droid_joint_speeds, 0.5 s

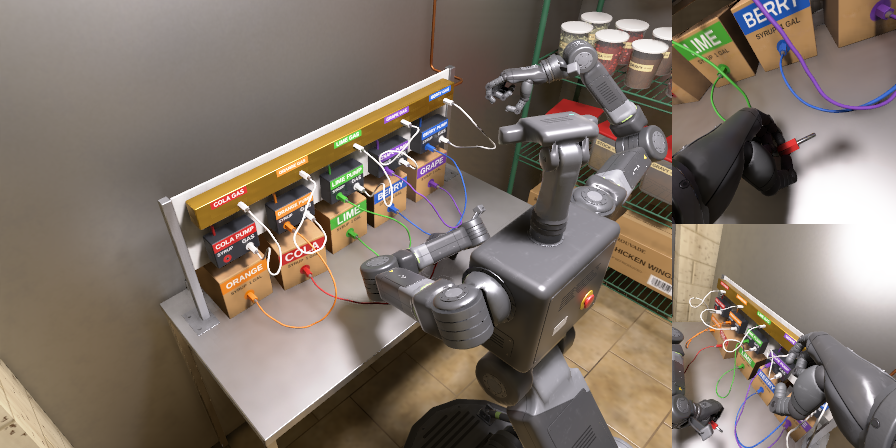R joints 99 86 -46 110 123 -75 9, 342 -312 456, 21 43 -88, 79 46 41, 18, tips 17 24 106, 17 70 107, 7 43 74, -10 40 66, -21 39 59. L joints 63 -8 -95 94 23 -100 123, 370 -169 -4, 8 -24 -97, -94 -33 0, 7, tips 18 -30 106, 18 -60 108, 6 -44 74, -10 -40 66, -21 -39 60. Torso joints 309. Base. Camera -329 769 1103, 61 -47 -64, -65 -76 -6

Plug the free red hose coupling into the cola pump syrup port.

[0.00, 0.00, 0.00, 0.00, 0.00, 0.00, 0.00, 0.81, 0.000, 0.000, 0.000, 0.000, 0.000, 0.000, 0.000, 0.000, 0.000, 0.000, 0.000, 0.000, 0.000, 0.000, 0.000, 0.00, 0.00, 0.00, 0.00, 0.00, 0.00, 0.00, 1.00, 0.001, -0.018, -0.009, 0.002, 0.014, -0.012, 0.000, 0.000, -0.009, 0.000, 0.000, -0.008, 0.001, 0.000, -0.007, 0.000, 0.000, 0.000, 0.000]
